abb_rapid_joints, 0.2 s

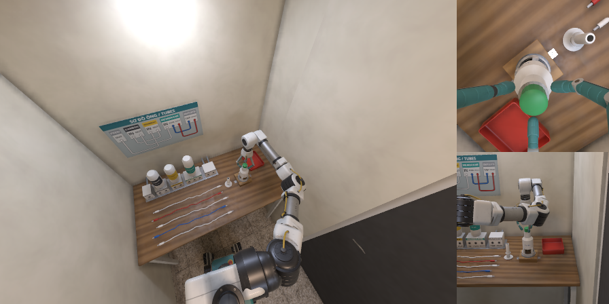R joints 64 43 -52 68 -116 100 165, 631 -314 221, 0 0 -100, 86 52 0, 54, tips 0 -33 199, 29 17 200, -29 17 200. Torso joints 513. Base. Camera 50 -29 1211, 59 -15 -79, -26 -97 0
MoveAbsJ [64.1,42.6,-52.1,67.5,-115.5,99.7,165.3], vmax, fine, tool0;
g_MoveTo 54.0;
Set_thumb [0.0,-33.4,199.5];
Set_index [29.1,16.9,199.8];
Set_middle [-28.6,16.9,199.8];
Set_torso [513.1];
Set_base [0.0,0.0,0.0];

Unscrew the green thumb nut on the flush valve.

MoveAbsJ [63.9,42.7,-52.1,67.7,-115.5,99.5,165.4], vmax, fine, tool0;
g_MoveTo 54.5;
Set_thumb [0.0,-33.6,199.6];
Set_index [29.3,17.2,199.8];
Set_middle [-28.8,17.1,199.8];
Set_base [0.1,0.0,0.0];
